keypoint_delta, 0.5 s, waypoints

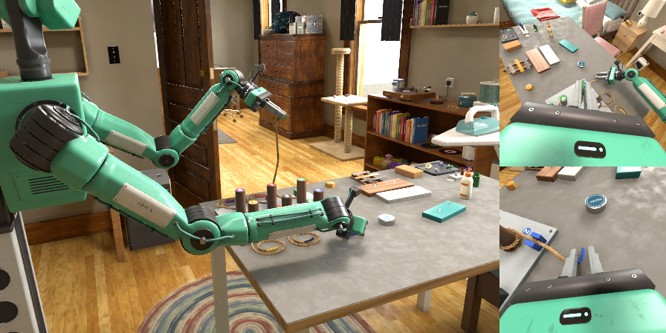R 312 599 1171, 48 60 65, 81 0 -59, 22. L 98 267 1388, 79 54 -29, -35 1 -94, 6. Base. Camera 1420, -1 31 95, 100 3 0

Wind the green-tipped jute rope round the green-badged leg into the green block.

R484460490502500498502500498 L600534462503500506499500495 B500500500
